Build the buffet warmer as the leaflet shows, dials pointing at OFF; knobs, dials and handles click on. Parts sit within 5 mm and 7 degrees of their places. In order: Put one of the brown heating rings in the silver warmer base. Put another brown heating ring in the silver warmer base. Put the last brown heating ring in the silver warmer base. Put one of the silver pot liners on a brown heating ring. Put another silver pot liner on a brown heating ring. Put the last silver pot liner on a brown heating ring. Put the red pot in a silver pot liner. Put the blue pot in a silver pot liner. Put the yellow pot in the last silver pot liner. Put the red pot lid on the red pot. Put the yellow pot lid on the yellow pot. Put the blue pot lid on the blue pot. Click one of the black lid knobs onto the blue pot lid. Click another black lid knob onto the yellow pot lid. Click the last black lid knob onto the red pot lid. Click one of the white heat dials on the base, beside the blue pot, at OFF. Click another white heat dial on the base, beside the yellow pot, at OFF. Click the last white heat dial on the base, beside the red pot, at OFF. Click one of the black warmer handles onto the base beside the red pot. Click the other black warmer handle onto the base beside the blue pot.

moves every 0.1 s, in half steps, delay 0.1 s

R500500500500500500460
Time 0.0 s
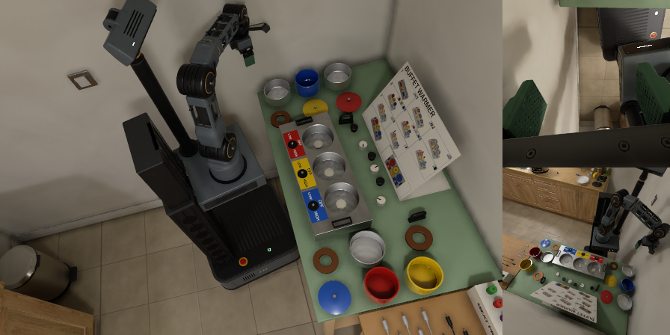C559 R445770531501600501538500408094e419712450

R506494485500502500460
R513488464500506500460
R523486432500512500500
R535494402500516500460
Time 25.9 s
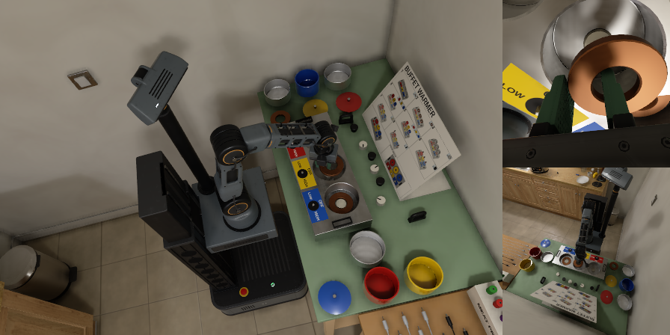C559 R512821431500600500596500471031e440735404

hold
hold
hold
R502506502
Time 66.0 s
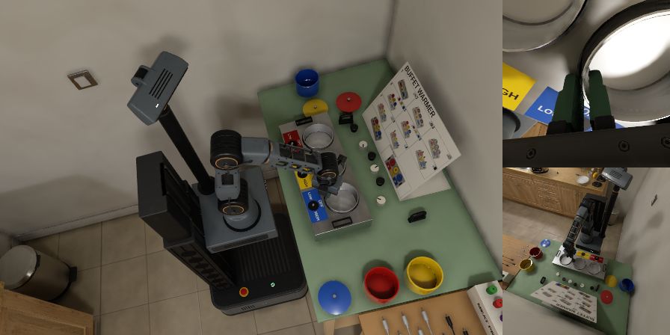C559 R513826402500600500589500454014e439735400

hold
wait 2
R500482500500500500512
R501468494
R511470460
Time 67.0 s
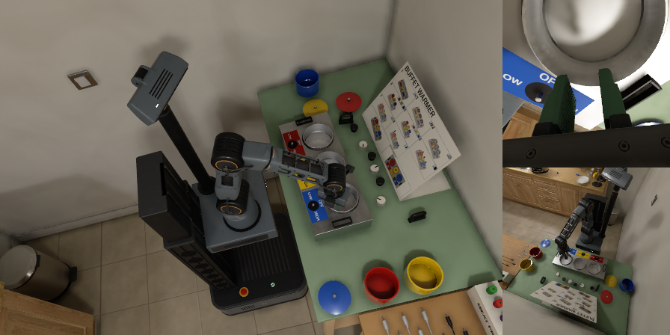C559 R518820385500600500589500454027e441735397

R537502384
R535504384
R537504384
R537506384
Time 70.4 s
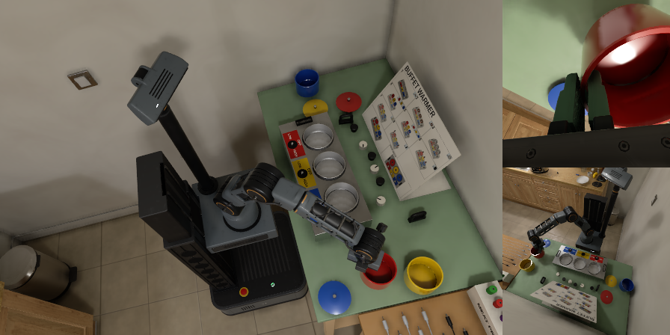C559 R534817337500600500590500457008e465748376

R472440603502496500500
R471446609502496500500
R469458613500496500500
R470472617500496498500
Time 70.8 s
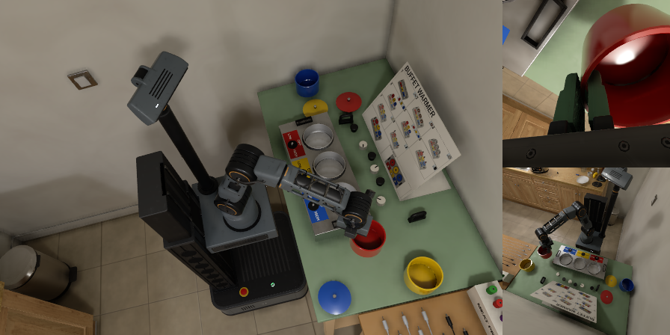C559 R528805360499600500591501459008e453739388

R468486617500496498500
R466494620500496500500
R468496621500496500500
R468498621502496500500
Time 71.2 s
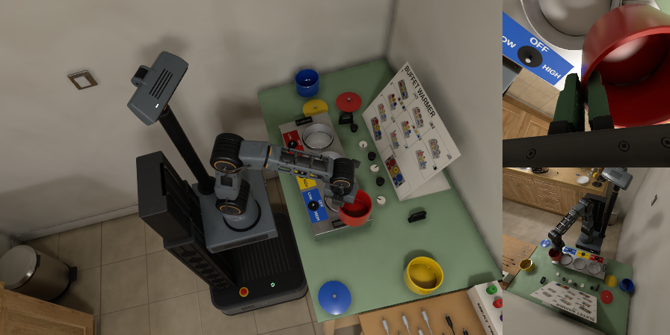C559 R521803385500600500593500462008e441735397

R468498619502496500500
R468498619
R468498621500496500500
R466498622
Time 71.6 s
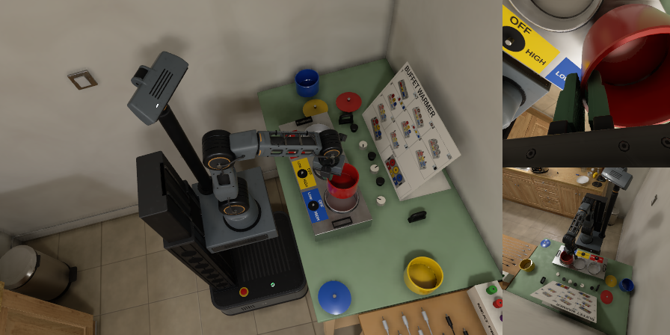C559 R514802412499600500593500464008e433734400

R468500619500496500500
R468502619502496498500
R468504621502496498500
R468506621500496500500
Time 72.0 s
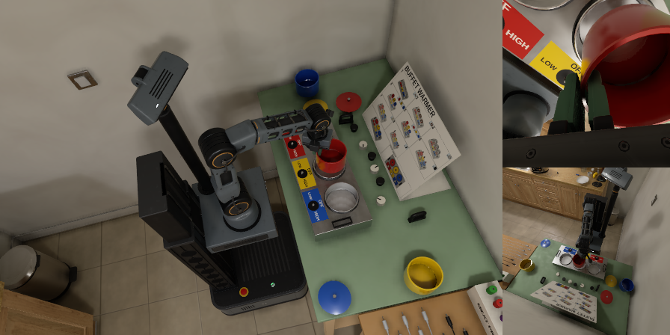C559 R507803437500600500595500467008e432734401

R470508619500496500500
R471508613
R476506592502498500500
R483506565
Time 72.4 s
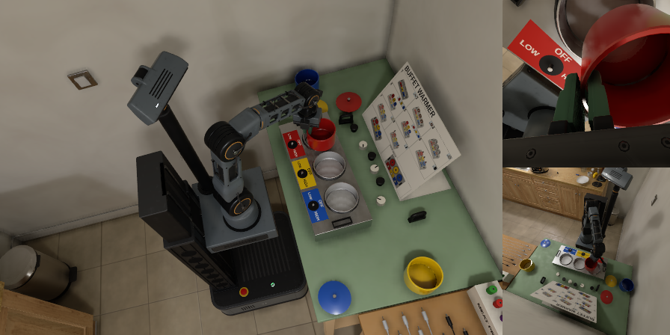C559 R500805462499600500595500470008e437735407

R490504534
R498500512500498498500
hold
hold
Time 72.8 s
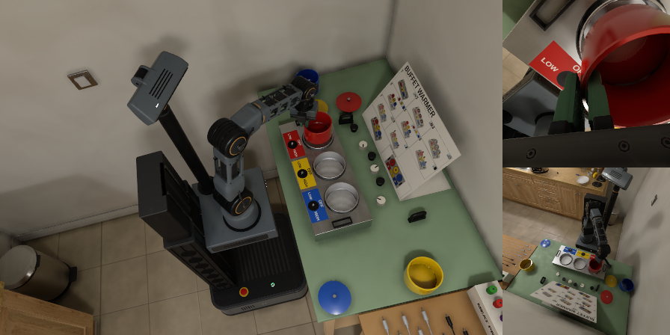C559 R498806468499600500596501471008e439736411

hold
R500508498502500498500
R500520498501500496500
R500530498
R500536498
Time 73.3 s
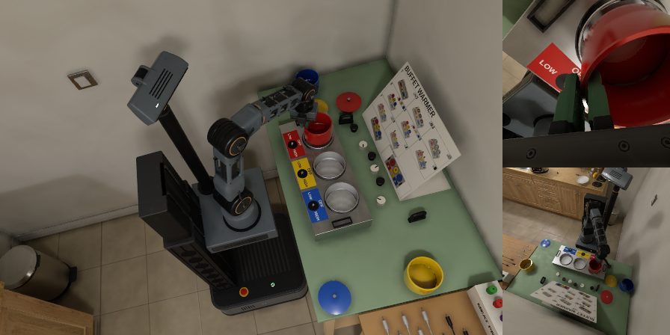C559 R498808468500600501596500471008e439736411

R500538498
R500536500
R500534500
R500530500
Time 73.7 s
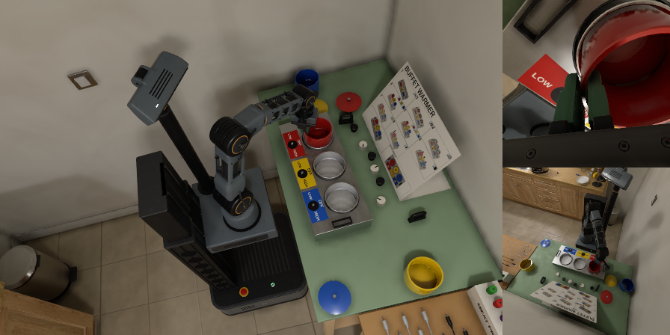C559 R498816468501600501596500471008e441736413

R500522498
R500514500
hold
R500500500
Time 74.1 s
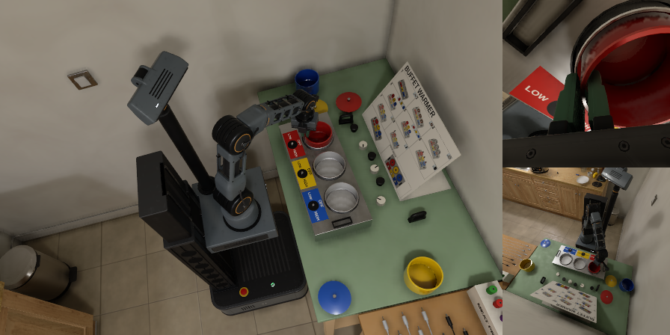C559 R498822468501600501596500471008e443737414

hold
hold
R500500498500500500510
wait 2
R500500500
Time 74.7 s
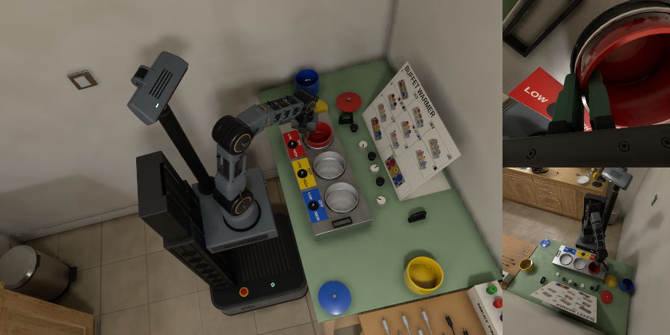C559 R498822468501600501596499471014e443737414

hold
hold
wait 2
R500472500500500500510
R499446508500498500500
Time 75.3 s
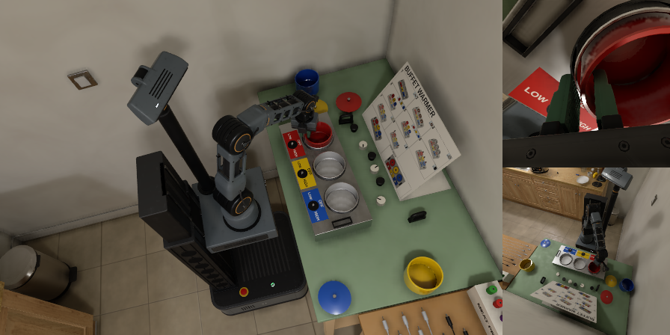C559 R498822468501600501596499471018e443737414

R498456545500480500500
R498482587500460500500
R497496613498450502500
R494500618500450502500
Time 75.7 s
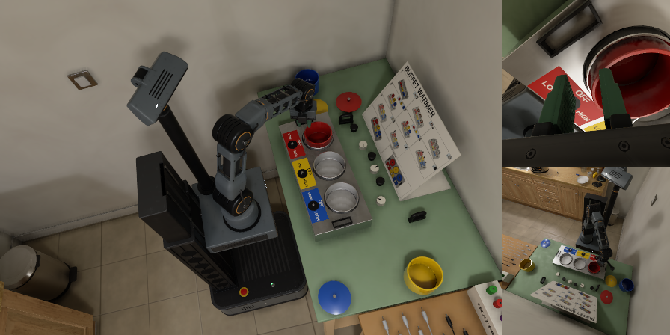C559 R498814478501600501599499486028e444738418

R496504620500450500500
R496508620500448500500
R496516620500448500500
R496524618502448500500
